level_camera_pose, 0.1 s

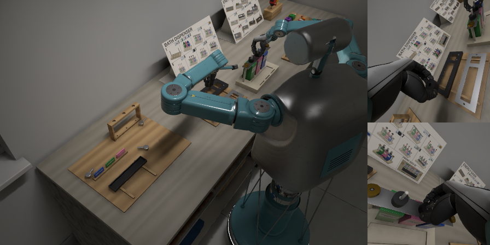R 427 980 1512, 0 100 -1, -54 1 84, 25, tips 14 26 124, 24 66 125, 6 67 125. L 122 912 1155, 0 100 0, 31 0 -95, 25, tips 15 -28 123, 23 -68 125, 6 -68 124. Base. Camera 1139, 0 72 70, 100 -1 0
R607745628500600499446501584025t500500500i500500500m500500500 L531728539500600500531500405025t500500500i500500500m500500500 B500500500

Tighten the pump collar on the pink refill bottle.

R606745628500600499483501599009t504528490i498485495m499486494 L531728539500600500531500405010t502485496i499507498m500507498
